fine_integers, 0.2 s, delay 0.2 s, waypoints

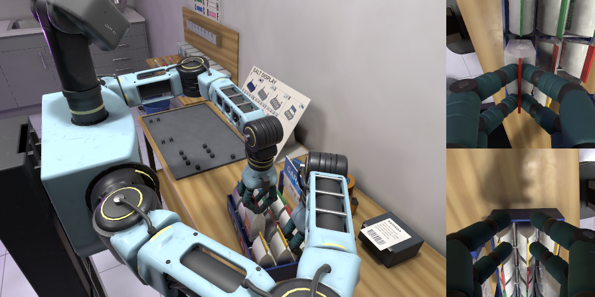R 411 -270 200, 0 1 -100, -97 23 1, 18, tips 18 -17 131, 19 17 131, -19 17 131, -19 -17 131. L 382 -106 198, 0 1 -100, 98 -20 0, 0, tips 18 5 131, 19 -7 130, -19 -7 130, -19 5 130. Base. Camera 64 -573 768, 35 74 -57, 90 -44 -1
41130,-26968,20035,-19500,24601,131,1824,1837,-1713,13097,1857,1731,13079,-1857,1723,13102,-1857,-1722,13116,38236,-10603,19810,-24263,-19793,-130,0,1850,531,13082,1857,-712,12996,-1857,-745,12994,-1857,491,13008,0,0,0

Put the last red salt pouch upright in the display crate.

41157,-27025,20016,-19480,24558,130,1897,1837,-1707,13100,1857,1759,13009,-1857,1714,13107,-1857,-1705,13148,38236,-10603,16810,-24263,-19797,-125,71,1852,-1415,12050,1857,2813,10136,-1857,2646,10490,-1857,-2676,10520,7,-37,0
